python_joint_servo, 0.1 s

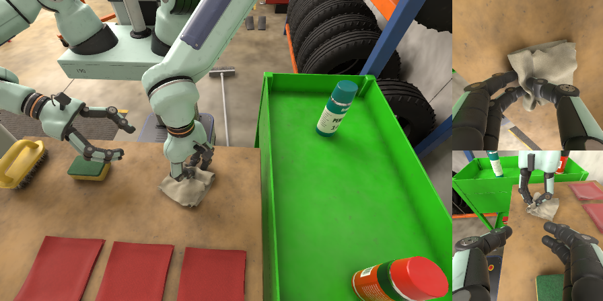R joints 41 88 77 116 110 -51 -91, 520 110 897, 2 82 -57, 99 -8 -8, 60, tips 0 -42 177, 15 41 178, -15 41 178. L joints 39 45 42 109 133 -64 27, 558 304 823, 0 0 -100, 85 -53 0, 4, tips 0 8 174, 15 -29 178, -15 -10 175. Torso joints 492. Camera 872 433 1345, -60 -6 -80, -8 100 -2
right.servo_j([0.719, 1.544, 1.345, 2.019, 1.927, -0.896, -1.582])
right.gripper.move(0.060)
right.move_thumb(0.000, -0.042, 0.177)
right.move_index(0.015, 0.041, 0.178)
right.move_middle(-0.015, 0.041, 0.178)
left.servo_j([0.685, 0.779, 0.732, 1.897, 2.324, -1.125, 0.470])
left.gripper.move(0.004)
left.move_thumb(0.000, 0.008, 0.174)
left.move_index(0.015, -0.029, 0.178)
left.move_middle(-0.015, -0.010, 0.175)
torso.move(0.492)

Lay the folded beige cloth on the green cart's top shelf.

right.move_middle(-0.015, 0.041, 0.179)
left.servo_j([0.685, 0.780, 0.731, 1.896, 2.324, -1.126, 0.471])
left.gripper.move(0.000)
left.move_thumb(0.000, 0.002, 0.171)
left.move_middle(-0.015, 0.004, 0.168)
